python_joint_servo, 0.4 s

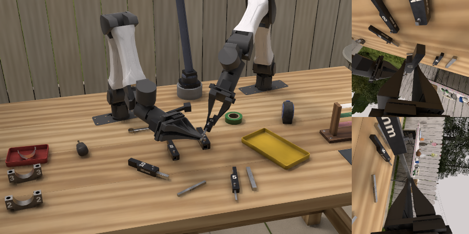R joints 1 6 142 -46 64 71, 486 -179 129, 87 46 -20, 7 30 95, 5. L joints 45 25 85 26 82 16, 400 -96 116, 39 -59 -71, 61 74 -29, 21. Camera 1518 -643 840, -81 31 -50, 37 93 -2
right.servo_j([0.022, 0.111, 2.482, -0.796, 1.119, 1.237])
right.gripper.move(0.005)
left.servo_j([0.791, 0.436, 1.481, 0.449, 1.428, 0.280])
left.gripper.move(0.021)

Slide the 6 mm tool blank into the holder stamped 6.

right.servo_j([0.069, 0.063, 2.555, -0.830, 1.169, 1.243])
right.gripper.move(0.000)
left.servo_j([0.792, 0.436, 1.481, 0.449, 1.431, 0.280])
left.gripper.move(0.011)
